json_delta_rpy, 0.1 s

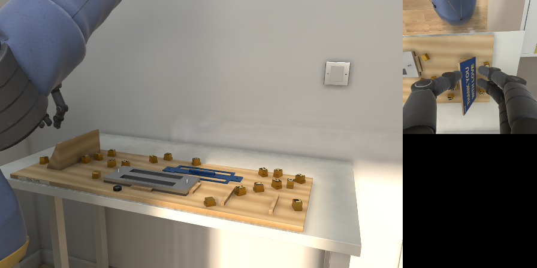R 584 237 181, 1 0 -100, 0 100 0, 32, tips 0 -28 176, 15 26 178, -15 26 178. Base. Camera -232 -723 447, 87 42 -26, 44 -90 1

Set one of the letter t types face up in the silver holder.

{"arm": {"position": {"x": 2.1, "y": -3.1, "z": 0.0}, "rotation": {"roll": -0.4, "pitch": 0.1, "yaw": 2.0}}}
